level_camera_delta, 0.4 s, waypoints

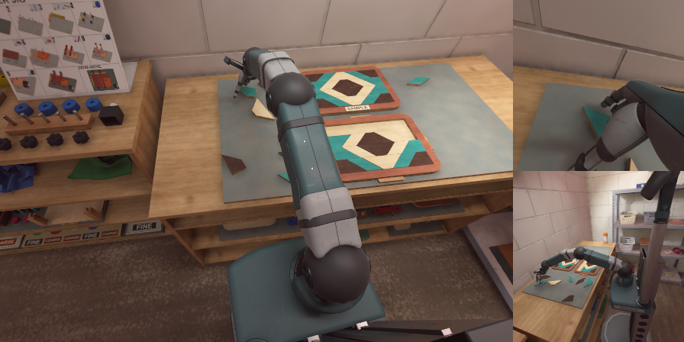R -66 655 835, -41 91 1, 32 14 94, 71, tips 15 -12 123, 15 106 123, 6 44 74. Base. Head -13 57. Camera 712, 0 84 54, 100 0 0

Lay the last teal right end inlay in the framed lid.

R542505509514500498500t500500500i500500500m500499499 B500500500
